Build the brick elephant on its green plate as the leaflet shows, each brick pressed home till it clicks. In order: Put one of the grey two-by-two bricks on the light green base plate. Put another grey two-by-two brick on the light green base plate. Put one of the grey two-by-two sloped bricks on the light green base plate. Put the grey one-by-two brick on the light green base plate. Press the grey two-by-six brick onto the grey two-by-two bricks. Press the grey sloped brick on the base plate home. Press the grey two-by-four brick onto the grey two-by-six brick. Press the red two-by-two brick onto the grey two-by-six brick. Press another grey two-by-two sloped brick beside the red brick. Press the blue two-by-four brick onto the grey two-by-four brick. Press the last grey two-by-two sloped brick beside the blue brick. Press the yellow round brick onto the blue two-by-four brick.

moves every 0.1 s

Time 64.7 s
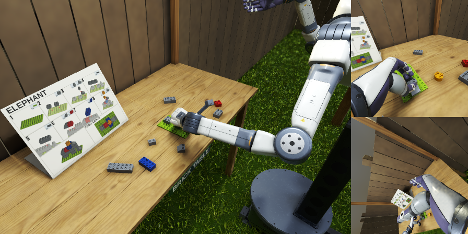C538 R592563552421493439442541570096t515488623i521606624m504606625r487607622l472604602e694623568 L511667455523584549570521432021t516472624i523435625m503436625r490459560l478460554e583621370

L495475495499491499500m503495500
L492477491499484499500t499503501i501496501m502496501r500500502l500500502
L488483488499481499500
L484490485500481499500t500503500i500496500m501497500r500500502l500500502
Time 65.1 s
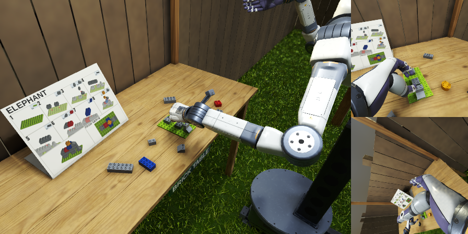C538 R592563552421493439442541570096t515488623i521606624m504606625r487607622l472604602e694623568 L507658450512584552584519449030t515476625i524431626m506431626r490459563l478460557e584614363

L481495483500481498500i500498500r500500502
L481499482499480498500t500503500i500497500m501497500r500500502l500500502
L480500482499480498500
L481502482500480498500t500503500i500497500m500497500r500501501l501500501
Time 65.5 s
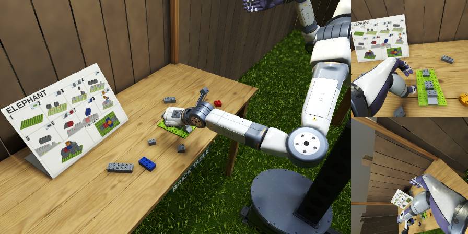C538 R592563552421493439442541570096t515488623i521606624m504606625r487607622l472604602e694623568 L498657443500585553596516475036t515478625i524428625m507428625r490459565l478460559e587614361

L481502483500481499500r500501501
L481503483499480498500t500503500i500497500m500497500l501501501
L480502483499480498500r500500501
L480502482500480498500t500503500i500497500m500497500
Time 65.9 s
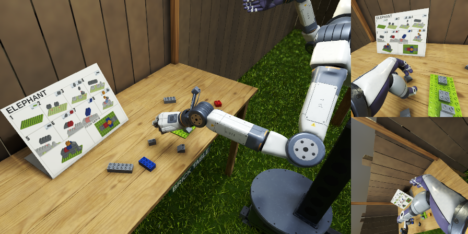C538 R592563552421493439442541570096t515488623i521606624m504606625r487607622l472604602e694623568 L490658436488585552599513500041t515481625i524425625m507425625r490460566l479461560e591624368

L481503483500481499500
L481503483500481499500t500502500m500498500
L481503483500480498500i500499500
L481502484500480498500t500501500
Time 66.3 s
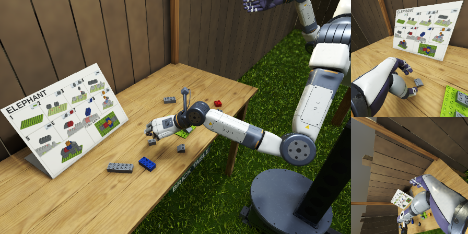C538 R592563552421493439442541570096t515488623i521606624m504606625r487607622l472604602e694623568 L481659428475585546594510532046t515483625i524423625m507423625r490460566l479461560e591632378

L481502484500480499500
L481503483500480499500
L480503483500481499500
L480502483501481498500
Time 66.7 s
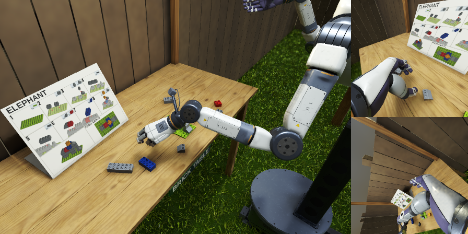C538 R592563552421493439442541570096t515488623i521606624m504606625r487607622l472604602e694623568 L472660420464585538582508557046t515484624i524422625m507422625r490460566l479461560e588637389

L480502484501480498500
L481503484501480499500
L481503484500480499500
L481503484501481499500e480495521
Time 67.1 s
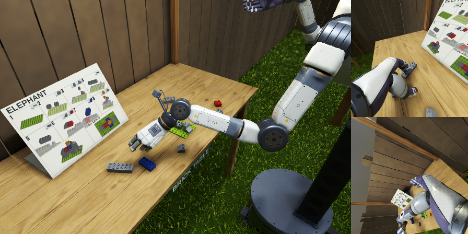C538 R592563552421493439442541570096t515488623i521606624m504606625r487607622l472604602e694623568 L463661413457586528562505579047t515484624i524422625m507422625r490460566l479461560e581638400

L480503484501481499500e478493520
L480504484501481499500e477491521
L480506484501480499500e475489522
L481508485501480499500e474486520
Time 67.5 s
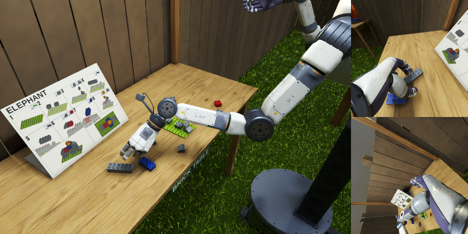C538 R592563552421493439442541570096t515488623i521606624m504606625r487607622l472604602e694623568 L455664405451586517537503593047t515484624i524422625m507422625r490460566l479461560e571634409

L482511486501480500500
L483514487501481500500
L487515490501483500500
L491514493501486500500
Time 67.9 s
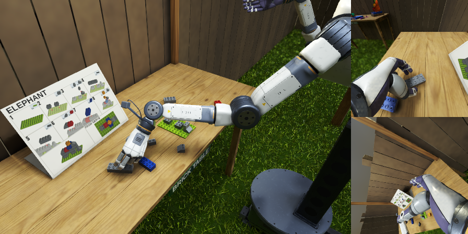C538 R592563552421493439442541570096t515488623i521606624m504606625r487607622l472604602e694623568 L448670400449586505511501599047t515484624i524422625m507422625r490460566l479461560e560626417

L495511496501492500500
L498507497500497500500
hold
L500501500
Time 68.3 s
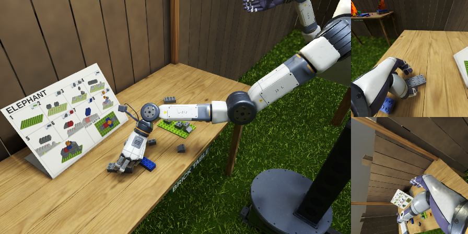C538 R592563552421493439442541570096t515488623i521606624m504606625r487607622l472604602e694623568 L447672399448586503507501600047t515484624i524422625m507422625r490460566l479461560e557623419

hold
hold
hold
L500508499
L500516499t500495500i500505500m500505500
